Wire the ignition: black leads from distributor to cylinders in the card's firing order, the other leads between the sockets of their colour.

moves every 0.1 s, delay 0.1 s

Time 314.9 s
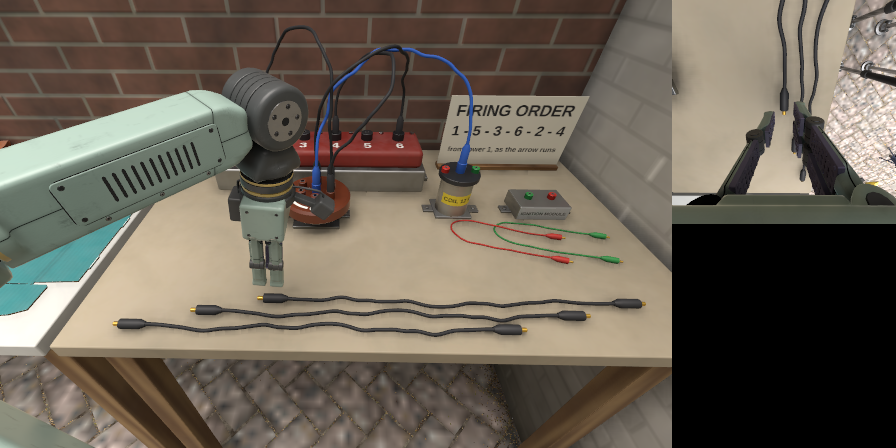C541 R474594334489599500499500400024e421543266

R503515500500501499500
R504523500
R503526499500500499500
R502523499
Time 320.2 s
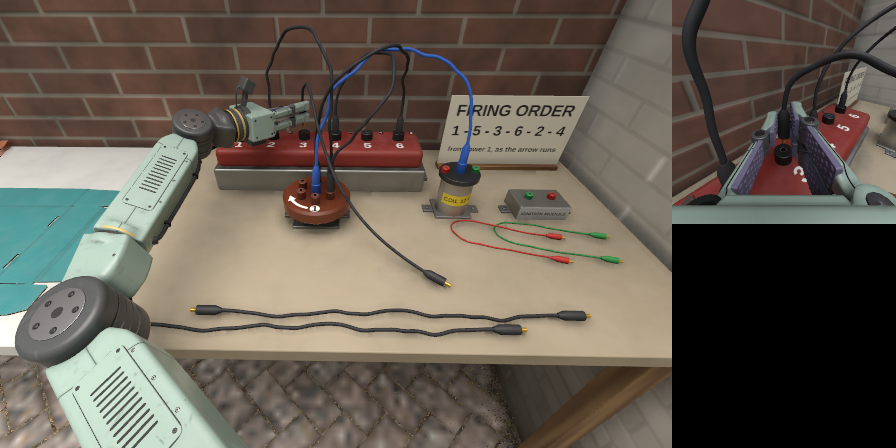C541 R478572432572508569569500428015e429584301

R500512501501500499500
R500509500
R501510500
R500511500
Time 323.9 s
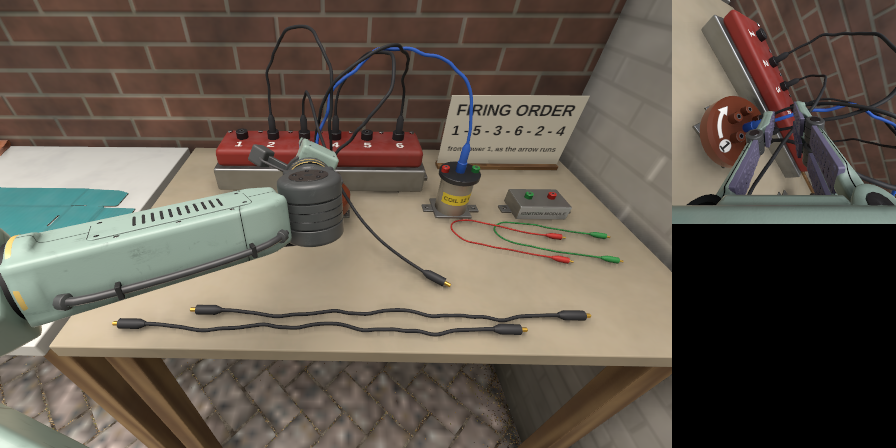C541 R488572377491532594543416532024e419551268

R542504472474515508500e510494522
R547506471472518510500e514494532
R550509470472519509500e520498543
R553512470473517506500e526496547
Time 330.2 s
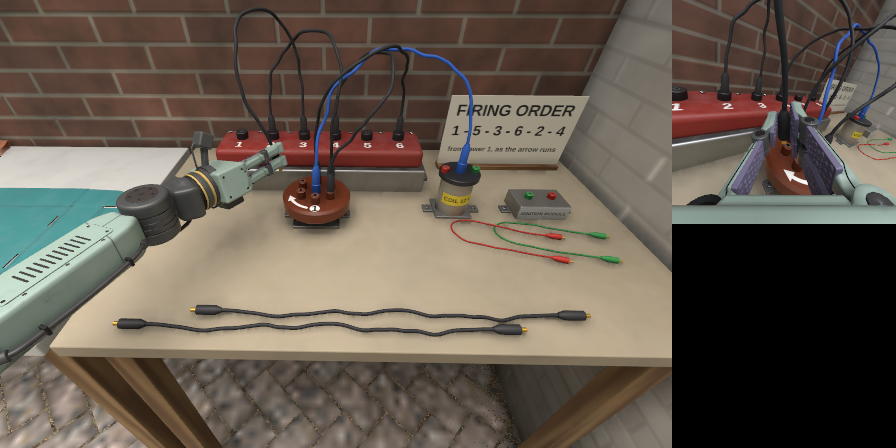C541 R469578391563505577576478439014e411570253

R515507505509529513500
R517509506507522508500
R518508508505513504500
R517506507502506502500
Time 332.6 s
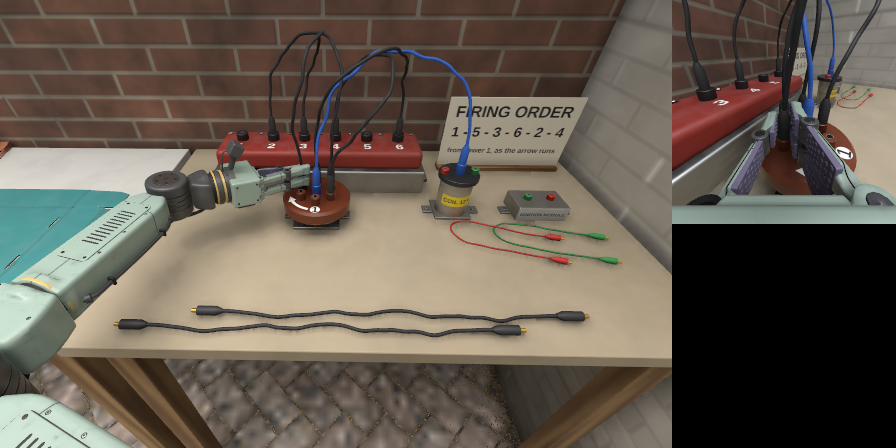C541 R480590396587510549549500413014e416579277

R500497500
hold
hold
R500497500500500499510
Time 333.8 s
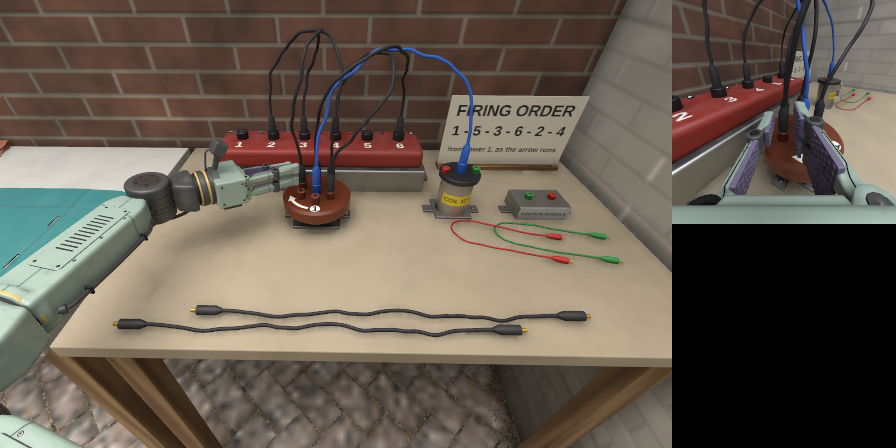C541 R473587391583509554555496416024e414577271

R515489478486473487500e494478450
R527490480485474486500
R533490482485475486500
R538489483483476485500
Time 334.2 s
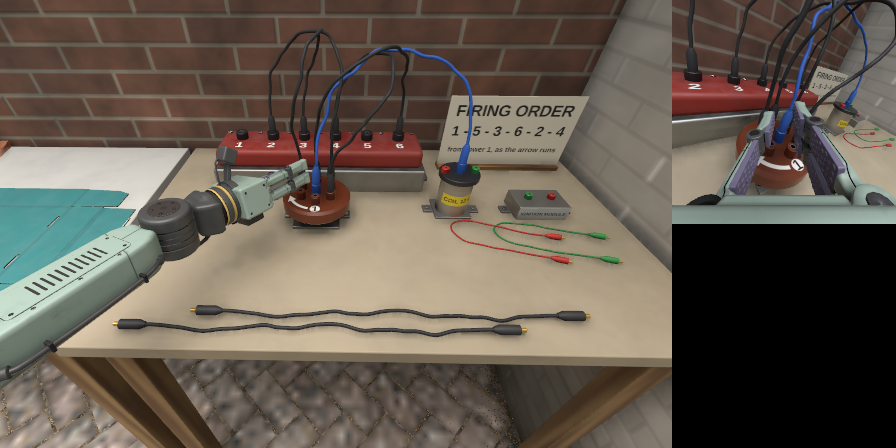C541 R481582383559510580578468447024e411569251

R542489485482477483500
R548489487481477482500
R553489487480478481500e517469547
R557490486479479481500e519485565
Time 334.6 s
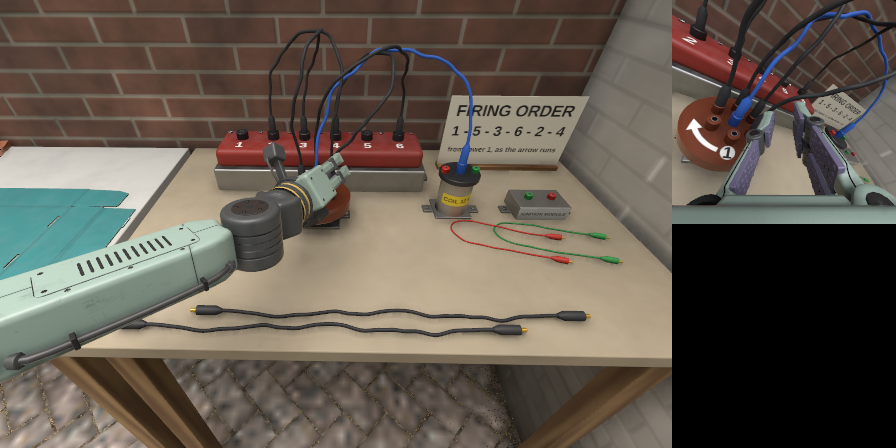C541 R500577376533522592578439487024e415555254

R559492484477481481500e526497578
R561495481476483482500e537495581
R562497479476485484500e546497580
R561500476476486485500e553498573
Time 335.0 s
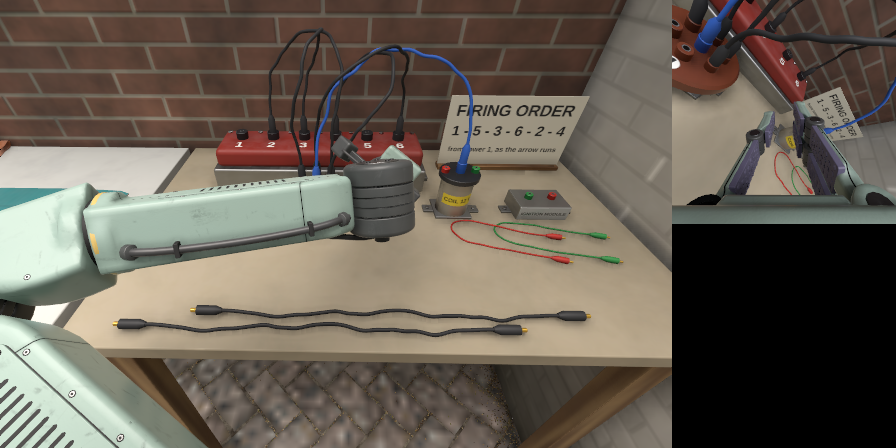C541 R525574369518545587557423529024e425550284

R559503474476488486500e558504566
R559506471477489488500
R558509467477490489500
R555511465476491491500
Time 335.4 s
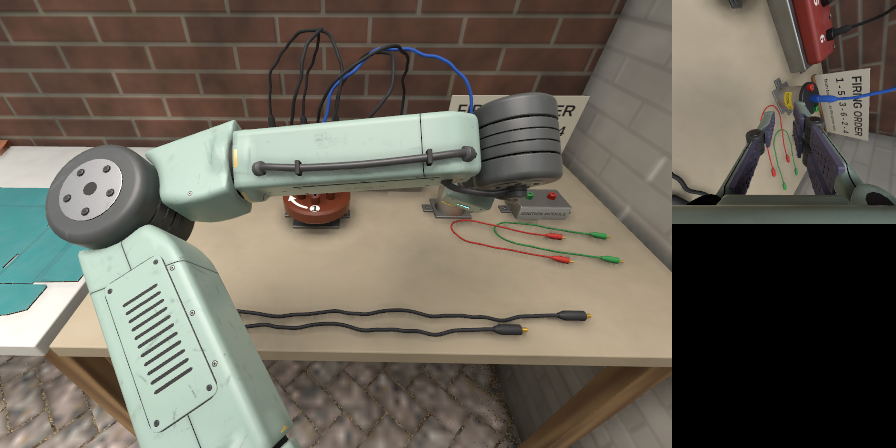C541 R548575359516567573536428559024e449550312

R554513463476492492500e555494526
R553515462475492494500e554497522
R550517461475492495500e553502518
R550521460473491497500e555508517
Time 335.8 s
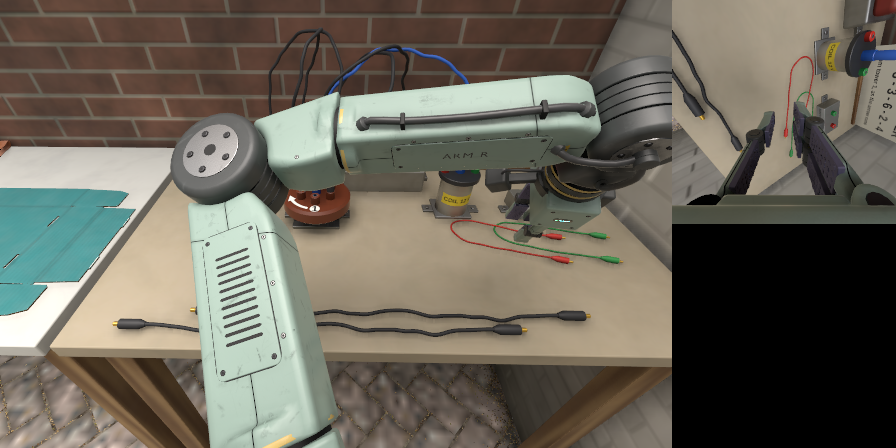C541 R573581341516588544518454587024e472547324

R548525462472490500500e555514516
R539525470474491502500e546517512
R525523481478492503500e531514507
R512516492486494502500e513507503
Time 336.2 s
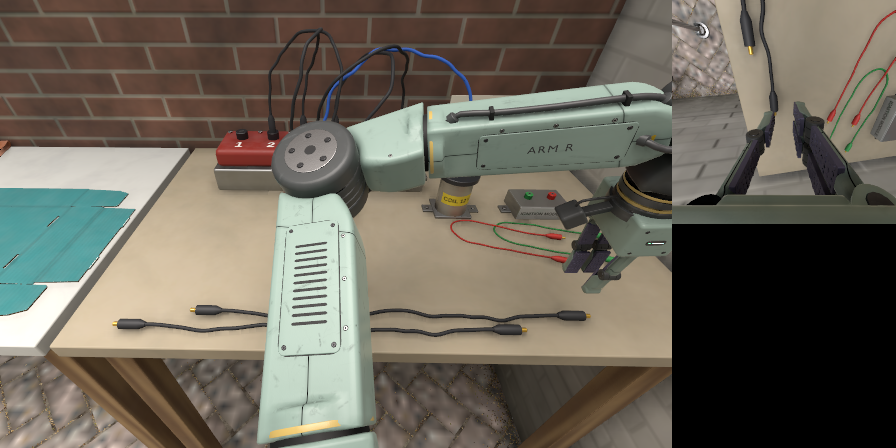C541 R591591327511599509505491599024e495551330

R504507498493497500500e503502501
hold
hold
hold
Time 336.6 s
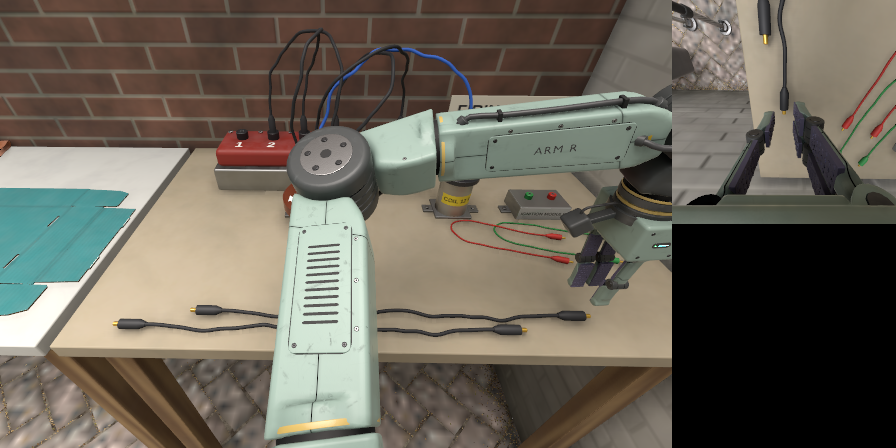C541 R593595326510599499500500600024e499553331

hold
R498510500501501501500
R496520501
R495525501500500502500
R496525500
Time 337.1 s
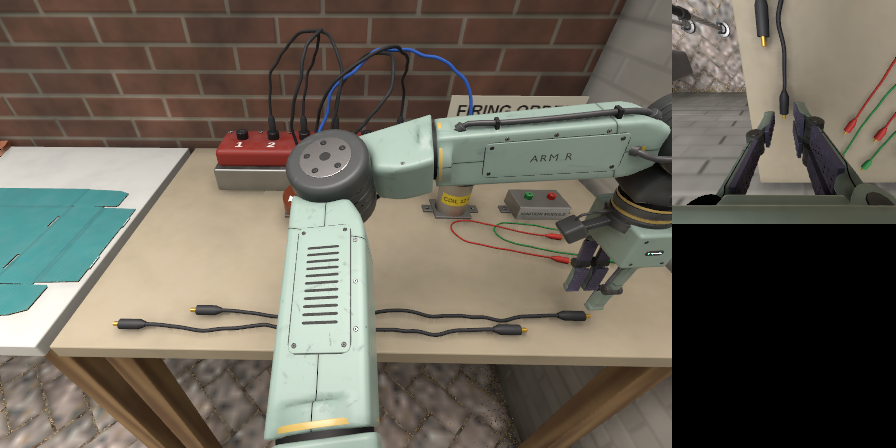C541 R593598326510600500501500600024e498555332

R499523500500500501500
R500520500e499508502
R500514500e499504501
R499509500e498501500
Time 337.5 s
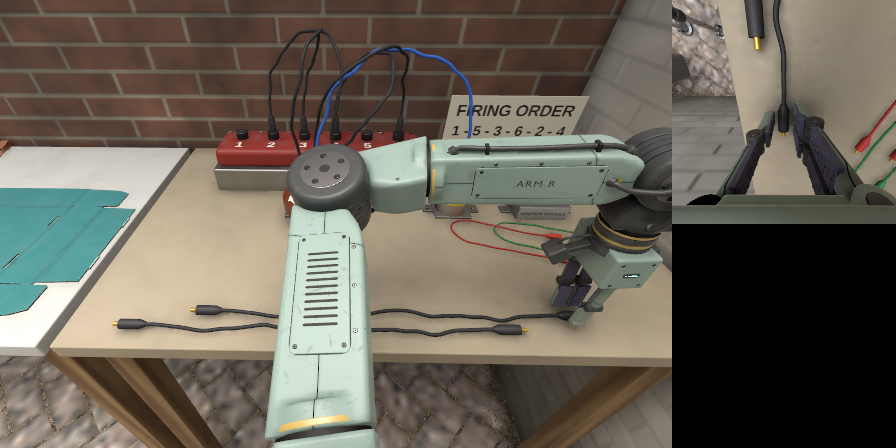C541 R592608326508600500501500600024e498560333

R500505500e499501500
hold
R500502500500500500476
hold
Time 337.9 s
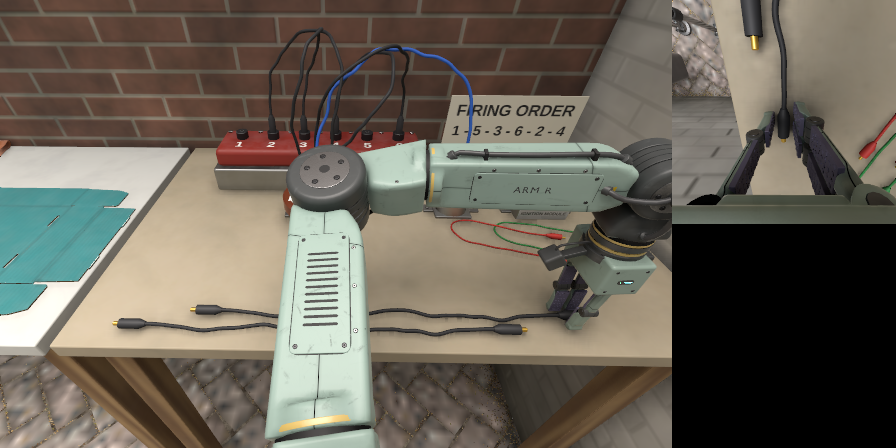C541 R592610326508600500501499600023e498560333

hold
hold
R500501499
hold
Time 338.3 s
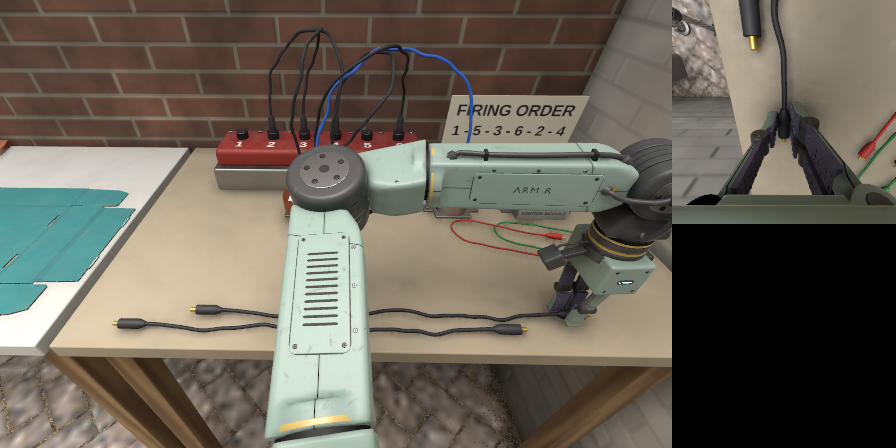C541 R592610326508600501501499600015e497560333

hold
hold
hold
hold
R499489500501502501500
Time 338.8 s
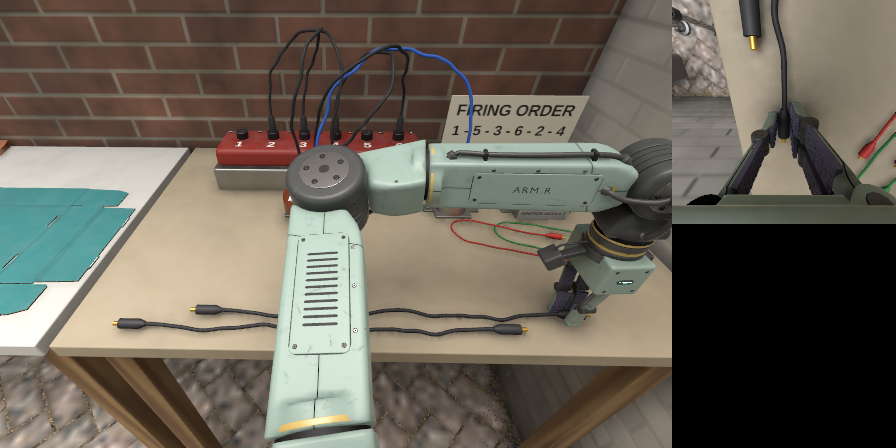C541 R592610326508600501501499600015e497560333

R497475503504505502500
R488460511510511505500
R478455519515515508500e494464488
R468458527517516510500
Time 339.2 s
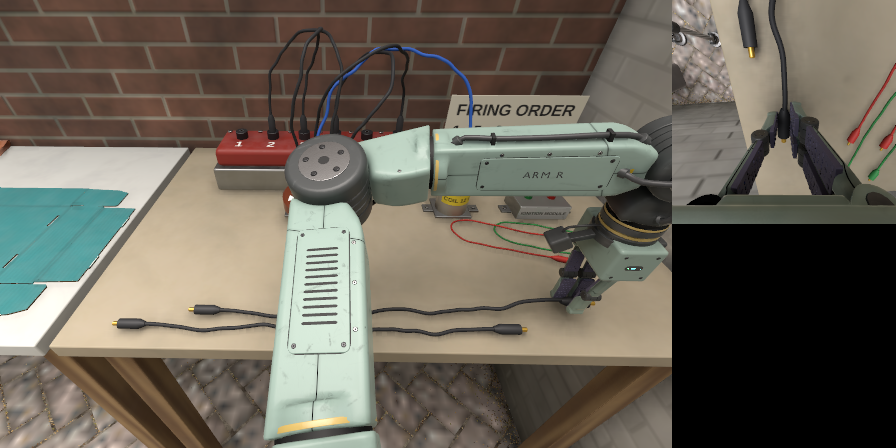C541 R589601328505600507510493599015e498555331

R462464533518516511500
R458472537517515512500
R457477539517514513500e470482487
R457481540517513513500e468483485
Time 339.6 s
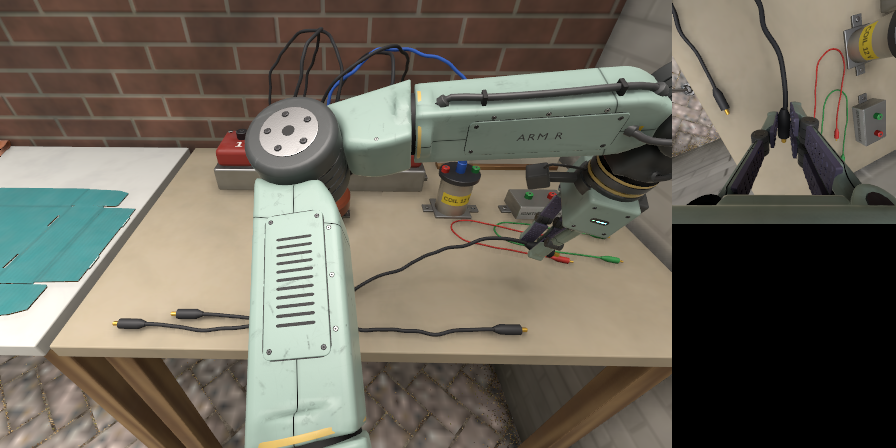C541 R574585341494595532535472589014e489543326

R456483541518512513500e466487485
R457485542517512513500e467492486
R457485544517512514500e467506492
R457487545516512514500e467510492
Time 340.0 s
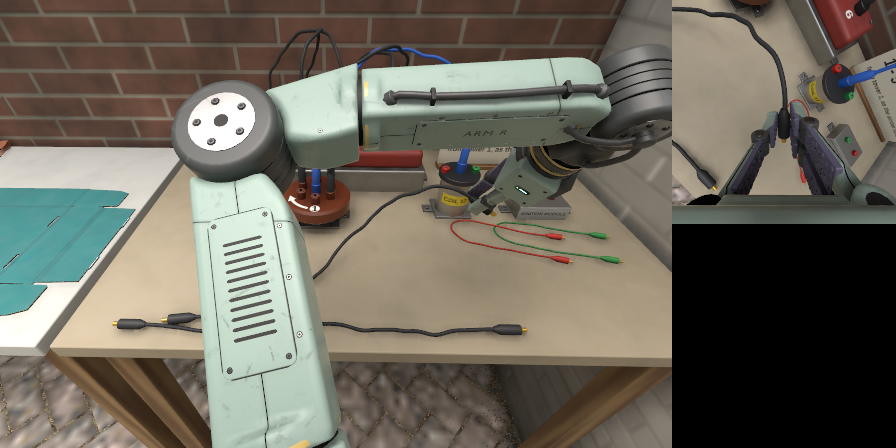C541 R556578359486582556557460572014e474538320

R459488545516511514500e467508489
R460488546516511515500e468514491
R461489548517512516500e468518491
R464491550517512516500e468523492
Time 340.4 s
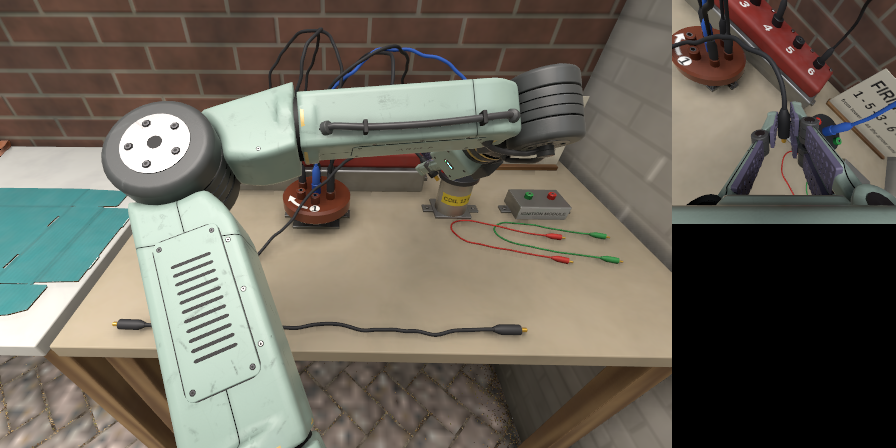C541 R540573375482566573573460555014e460543316

R466492551517512517500e472519490
R470494554517513517500e475513488
R474496556517513517500
R481500557516514518500
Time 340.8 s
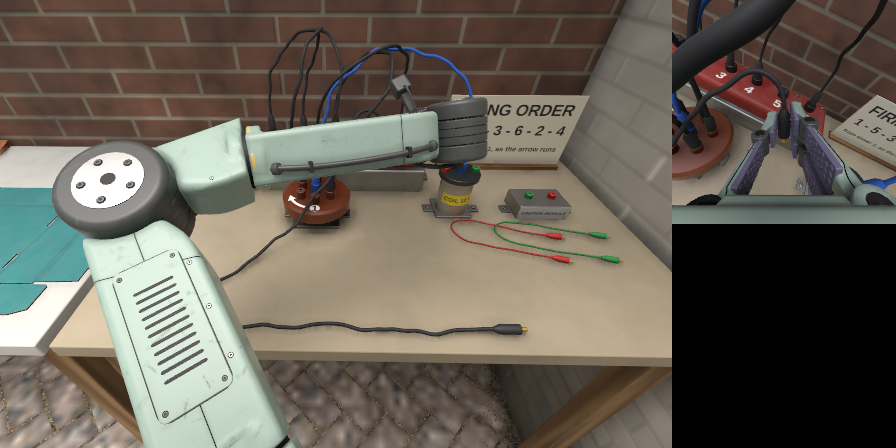C541 R523568400483539591592472529014e449549312

R488504558516515518500
R494508551514513515500
R499509539510511512500
R502508525507508508500
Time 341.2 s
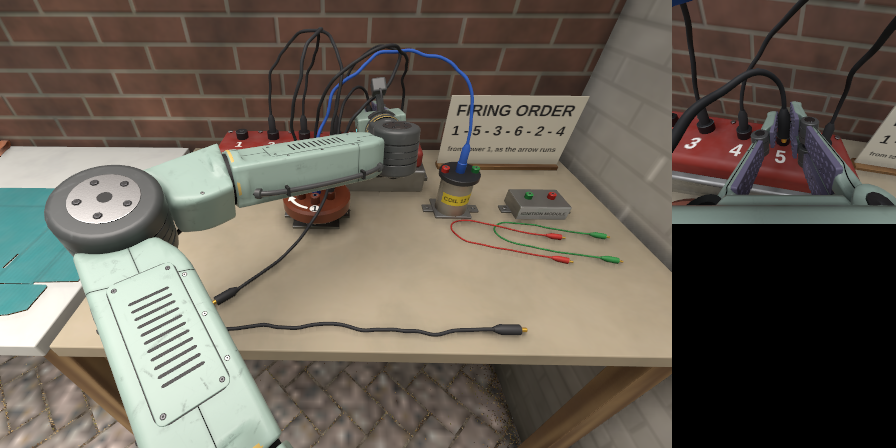C541 R517569423495515599599492507014e445556312

R502506516504505504500
hold
R501502503
hold
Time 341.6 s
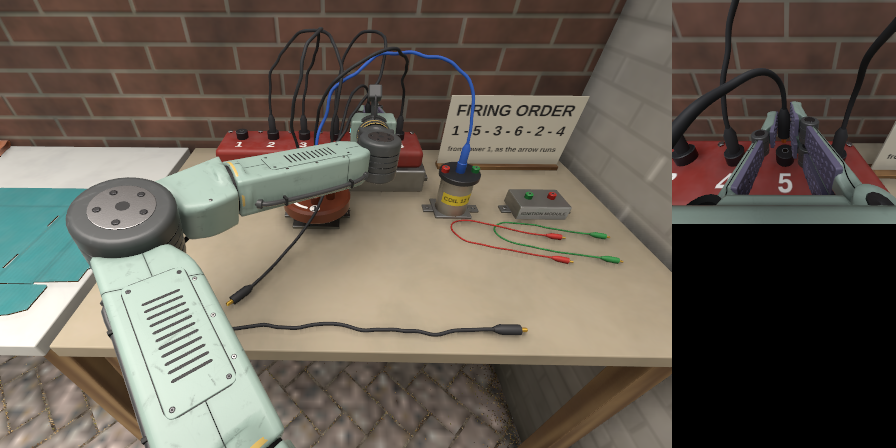C541 R517571430501508600600500499014e446560313

hold
hold
hold
R501505499502500500500
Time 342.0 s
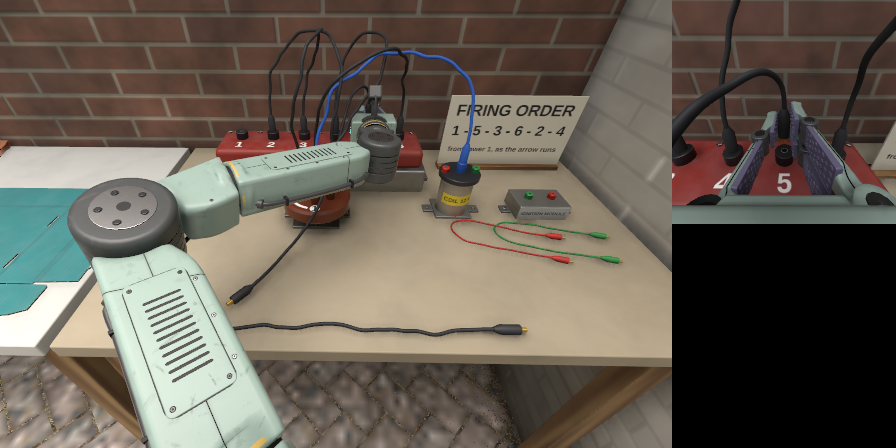C541 R517572431501508600600500499014e446560314

R501510499503500500500
R501511499
R500509500
R500509500
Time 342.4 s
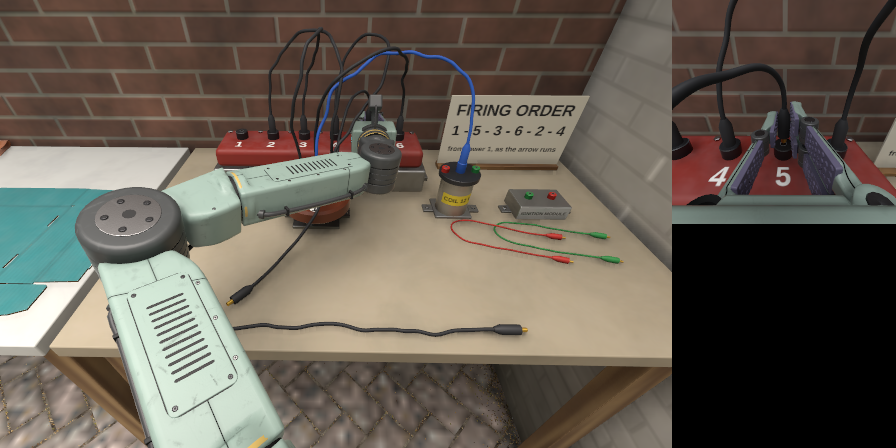C541 R518575430501505600600500499014e445563314

R500512500
R500516501498501500500
R500519502496501500500e501502501
R500518502
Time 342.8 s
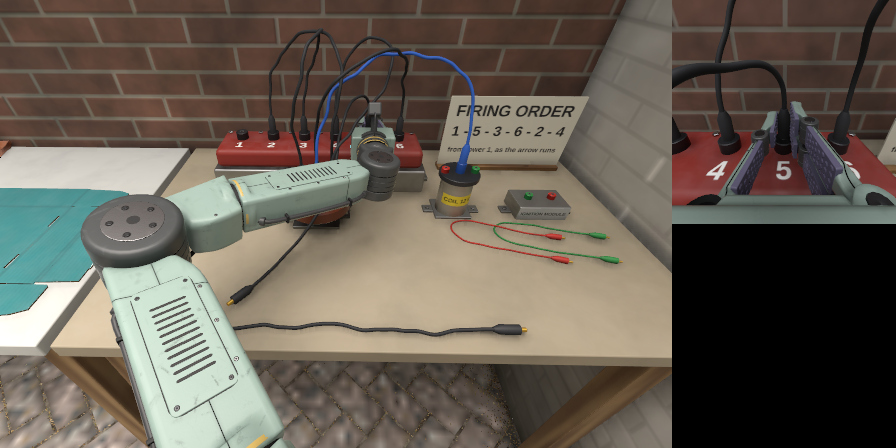C541 R517578431502505600600500498015e445566315

R500513501
R500506501498500499500
R500499500500500499500
R500498500
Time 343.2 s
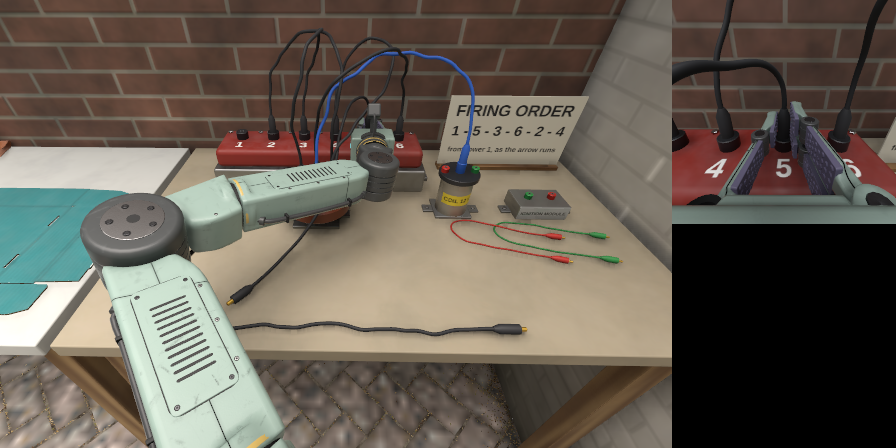C541 R517578431502505600600500498015e445565315

hold
hold
R501498500501500500510
R501498500501500500509
hold
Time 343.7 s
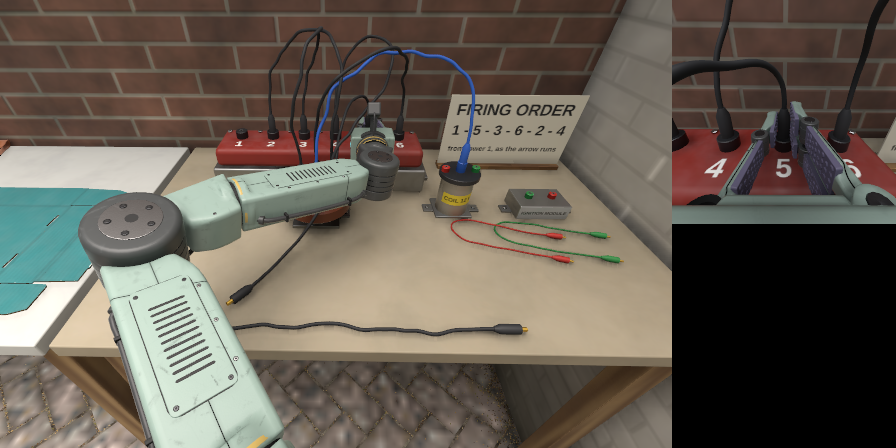C541 R517578430502505600600500498015e445565314

hold
hold
hold
R499499493
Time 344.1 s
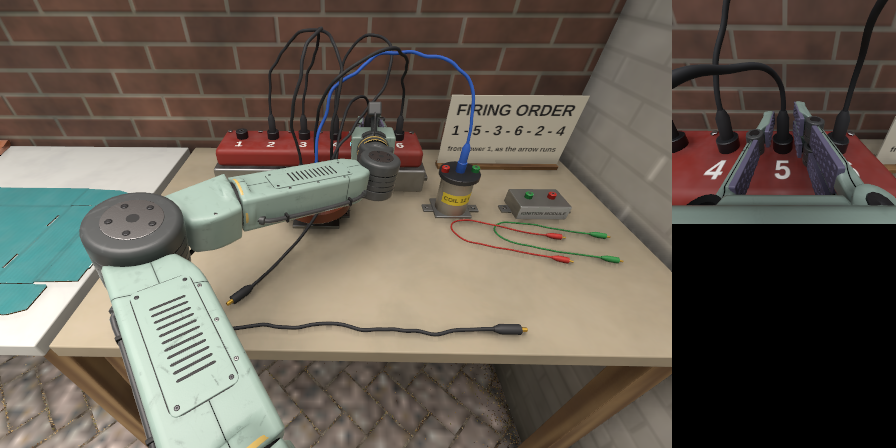C541 R518578430502504600600500498024e445565315

R499497481
R507487471503505500500
R520473467509514499500
R529462466514523499500
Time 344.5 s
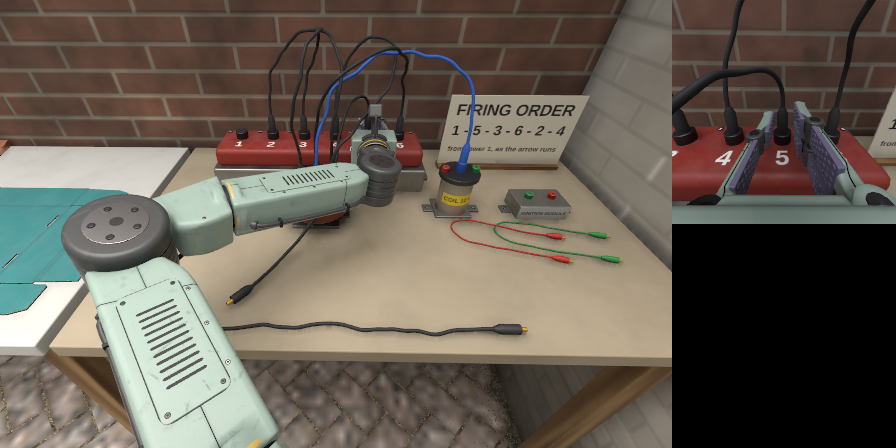C541 R519575423504503600600500496024e442564311

R530457467515529499500
R523459469512532500500
R515466471506532502500
R505477473500530504500
